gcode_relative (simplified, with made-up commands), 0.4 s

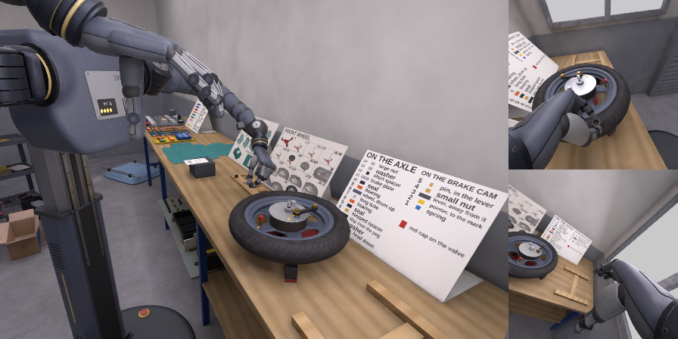R 469 -241 459, 21 14 -97, 79 55 26, 96, tips 15 -11 124, 21 103 125, 4 105 126, -13 105 122, -28 103 103. L 408 282 153, -27 -42 -87, -84 54 0, 6, tips 15 -33 124, 16 -63 125, 6 -44 65, -10 -41 58, -21 -41 53. Base. Camera 694 -568 523, -29 89 -34, 95 32 2

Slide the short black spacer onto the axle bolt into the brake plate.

T2 G91 G1 X97.2 Y-45.8 Z35.4 A0.0 B0.0 C0.0 S0.0
T2 M100 (thumb) 1.0 0.5 -0.1
T2 M100 (ring) 0.1 -1.0 -0.8
